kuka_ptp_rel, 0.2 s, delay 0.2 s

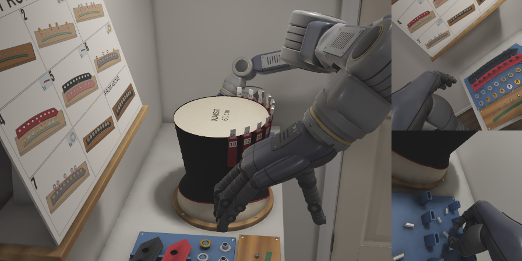R joints 57 63 -86 48 100 -49 -73, 597 -396 42, 13 -10 -99, 70 71 2, 5, tips 15 32 125, 15 61 126, 6 44 74, -10 40 66, -22 39 60. L joints -14 101 72 106 -68 -104 -86, 430 392 363, 0 0 -100, -100 0 0, 96, tips 15 12 123, 21 -106 124, 4 -106 125, -13 -107 122, -28 -104 102. Torso joints 623. Base. Camera 445 861 728, 14 -87 -46, -99 -14 -5

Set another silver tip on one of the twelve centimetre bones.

R: PTP_REL {A1 -0.40, A2 -0.83, A3 0.37, A4 -0.95, A5 -0.04, A6 0.37, A7 -1.02}
R: GRIP(0.0)
R: SET_thumb({thumb_x 0.1, thumb_y 5.9, thumb_z 0.0})
R: SET_index({index_x 1.3, index_y -5.0, index_z 0.0})
